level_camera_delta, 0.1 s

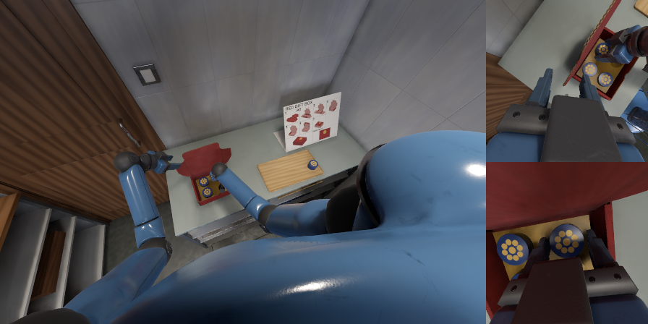R -142 860 449, -15 93 34, 92 0 40, 67. L -331 650 416, 31 80 51, 74 13 -66, 50. Base. Camera 897, 0 84 54, 100 0 0

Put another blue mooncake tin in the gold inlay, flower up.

R501471500500500500500 L500500500 B500500500
